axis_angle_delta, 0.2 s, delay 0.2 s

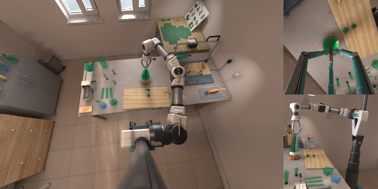R 710 -99 278, 0 0 -100, -53 85 0, 13, tips 0 -13 199, 12 6 199, -11 7 200. Base. Camera 46 -10 1155, 37 -2 -93, -7 -100 0

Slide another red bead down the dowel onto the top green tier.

position: -0.1 0.0 -0.4; gripper: 1.4; thumb: 0.0 -0.1 0.0; index: 0.1 0.1 0.0; middle: -0.1 0.0 0.0
base: 0.0 0.0 0.0
